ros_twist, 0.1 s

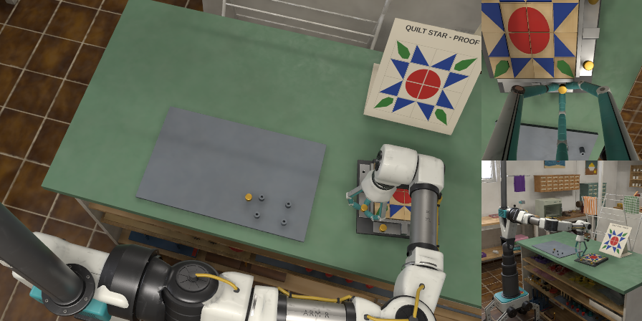R 433 -544 28, 0 1 -100, -93 37 0, 15, tips 0 -13 198, 14 8 200, -11 8 200. Base. Camera -82 -333 1333, 39 10 -91, 25 -97 0

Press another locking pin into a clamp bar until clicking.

twist: {linear: {x: 0.001, y: 0.000, z: 0.037}, angular: {x: 0.00, y: 0.00, z: 0.00}}
gripper: {position: 0.014}
thumb: {thumb_x: 0.000, thumb_y: 0.000, thumb_z: 0.000}
index: {index_x: 0.000, index_y: 0.000, index_z: 0.000}
middle: {middle_x: 0.000, middle_y: 0.000, middle_z: 0.000}
cmd_vel: {linear: {x: 0.000, y: 0.000}, angular: {z: 0.00}}
